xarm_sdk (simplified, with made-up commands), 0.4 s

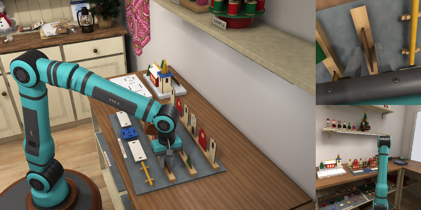R 420 -507 45, 0 1 -100, -94 33 1, 25. Base. Camera -140 -1181 893, 51 66 -54, 78 -62 -2
arm.set_servo_cartesian([419.7, -507.0, 45.2, 179.6, 0.2, -109.5])
arm.set_gripper_position(193)
base.move(0.0, 0.0, 0.0)

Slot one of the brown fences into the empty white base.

arm.set_servo_cartesian([419.8, -506.9, 41.8, 180.0, 0.1, -109.5])
arm.set_gripper_position(0)
base.move(-0.2, -0.1, 0.0)
